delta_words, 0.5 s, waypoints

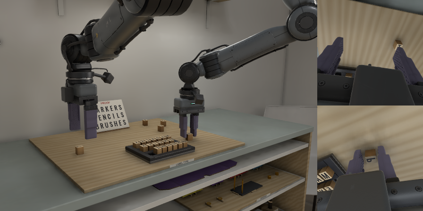R 104 263 950, 0 100 0, 91 0 42, 29. L -199 192 724, 0 100 0, -61 0 80, 94. Base. Camera 296, 0 17 98, 100 0 0

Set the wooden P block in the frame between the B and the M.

R up 4 tipaway 0 close 16 L right 0 B500500500
